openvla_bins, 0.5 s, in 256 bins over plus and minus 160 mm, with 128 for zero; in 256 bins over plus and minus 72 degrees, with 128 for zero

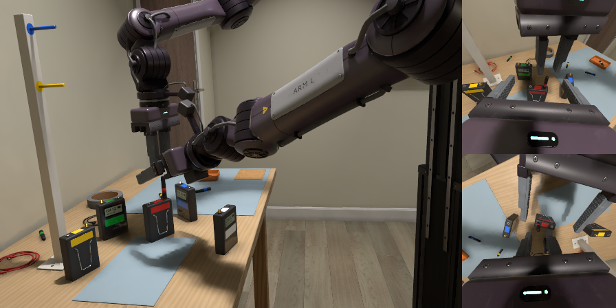R -153 16 851, 6 97 22, -43 22 -87, 29. L -138 37 815, -64 30 71, 69 -19 70, 100. Base. Camera 1145, -6 -97 -22

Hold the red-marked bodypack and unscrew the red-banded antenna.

128 129 129 128 129 128 60 122 140 138 129 129 128 233 128 128 128
